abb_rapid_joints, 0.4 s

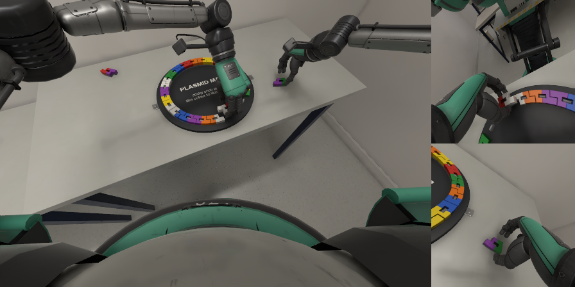R joints 107 59 -121 96 64 -39 50, 582 -286 41, 1 0 -100, 100 6 1, 47, tips 15 16 124, 24 77 125, 6 78 125, -10 40 66, -21 39 60. L joints 98 9 -107 69 136 -81 -101, 419 -54 64, -1 1 -100, 89 46 0, 24, tips 15 -27 124, 23 -66 125, 6 -66 125, -10 -42 56, -22 -42 51. Torso joints 274. Base. Head -2 58. Camera 108 -4 447, 44 -2 -90, -4 -100 0
T_ROB_R: MoveAbsJ [107.2,59.0,-121.1,96.3,64.3,-39.3,49.6], vmax, fine, tool0;
T_ROB_R: g_MoveTo 46.7;
T_ROB_R: Set_thumb [14.7,16.0,124.2];
T_ROB_R: Set_index [23.5,77.2,124.8];
T_ROB_R: Set_middle [6.1,78.1,125.0];
T_ROB_R: Set_ring [-10.0,40.1,66.1];
T_ROB_R: Set_little [-21.1,38.8,59.7];
T_ROB_L: MoveAbsJ [97.7,8.9,-106.8,69.2,135.8,-81.1,-101.4], vmax, fine, tool0;
T_ROB_L: g_MoveTo 24.5;
T_ROB_L: Set_thumb [14.8,-26.8,123.8];
T_ROB_L: Set_index [23.4,-66.1,125.3];
T_ROB_L: Set_middle [5.6,-66.4,124.9];
T_ROB_L: Set_ring [-9.9,-42.4,56.1];
T_ROB_L: Set_little [-21.8,-41.9,51.0];
Set_torso [273.6];
Set_base [0.0,0.0,0.0];
Set_head [-2.5,58.3];

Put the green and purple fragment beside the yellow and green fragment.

T_ROB_R: MoveAbsJ [107.2,58.9,-121.2,96.3,64.2,-39.3,49.8], vmax, fine, tool0;
T_ROB_R: g_MoveTo 46.8;
T_ROB_R: Set_thumb [14.8,15.8,124.3];
T_ROB_R: Set_index [23.5,77.3,124.8];
T_ROB_R: Set_ring [-10.0,40.0,65.6];
T_ROB_R: Set_little [-20.7,38.8,59.8];
T_ROB_L: MoveAbsJ [96.0,7.6,-106.9,67.2,134.7,-80.3,-102.3], vmax, fine, tool0;
T_ROB_L: g_MoveTo 9.9;
T_ROB_L: Set_thumb [15.8,-47.8,117.8];
T_ROB_L: Set_index [22.1,-55.0,122.0];
T_ROB_L: Set_middle [5.4,-56.8,121.6];
T_ROB_L: Set_ring [-9.9,-43.3,56.1];
T_ROB_L: Set_little [-21.1,-41.2,51.6];
Set_base [-0.1,0.1,0.0];
